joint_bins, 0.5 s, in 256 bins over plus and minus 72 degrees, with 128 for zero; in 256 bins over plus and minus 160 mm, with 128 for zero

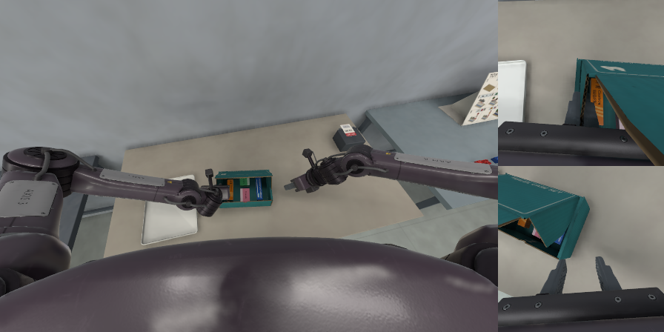R joints 75 70 -109 118 -37 -12 102, 405 -195 168, 22 35 -91, 45 -86 -23, 44. L joints 70 38 -124 112 -15 -64 129, 439 114 118, 64 0 -77, -2 -100 -1, 2. Torso joints 935. Base. Camera 126 -5 791, 52 -3 -85, -5 -100 0

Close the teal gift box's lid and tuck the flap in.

112 144 122 125 183 168 52 102 128 128 128 127 128 129 128 0 128 128 128 128
